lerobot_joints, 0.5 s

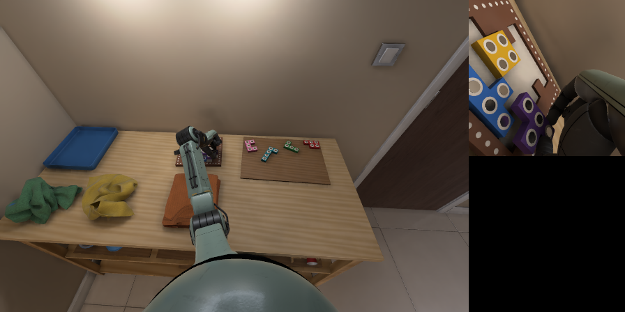R joints -21 35 72 -32 -76 7, 767 145 40, 3 -45 -89, 100 8 0, 9, tips 23 36 129, 24 74 131, 8 54 75, -13 51 67. Torso joints 587. Base. Camera 108 6 765, 66 5 -75, 8 -100 0
{"j1.pos": -21.5, "j2.pos": 34.8, "j3.pos": 72.5, "j4.pos": -32.0, "j5.pos": -76.4, "j6.pos": 6.7, "grip.pos": 8, "thumb_x.pos": 22.7, "thumb_y.pos": 35.7, "thumb_z.pos": 128.6, "index_x.pos": 24.2, "index_y.pos": 74.4, "index_z.pos": 130.6, "middle_x.pos": 8.1, "middle_y.pos": 53.9, "middle_z.pos": 75.5, "ring_x.pos": -13.3, "ring_y.pos": 50.8, "ring_z.pos": 67.2, "t1.pos": 587.0, "forward.pos": 0.0, "left.pos": 0.0, "turn_left.pos": 0.0}

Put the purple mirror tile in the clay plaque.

{"j1.pos": -21.2, "j2.pos": 34.4, "j3.pos": 72.0, "j4.pos": -31.0, "j5.pos": -74.8, "j6.pos": 8.5, "grip.pos": 0, "thumb_x.pos": 23.4, "thumb_y.pos": 45.1, "thumb_z.pos": 125.0, "index_x.pos": 25.8, "index_y.pos": 64.5, "index_z.pos": 126.0, "middle_x.pos": 8.1, "middle_y.pos": 53.9, "middle_z.pos": 75.4, "ring_x.pos": -13.3, "ring_y.pos": 50.8, "ring_z.pos": 67.1, "t1.pos": 587.0, "forward.pos": 0.0, "left.pos": 0.0, "turn_left.pos": 0.0}
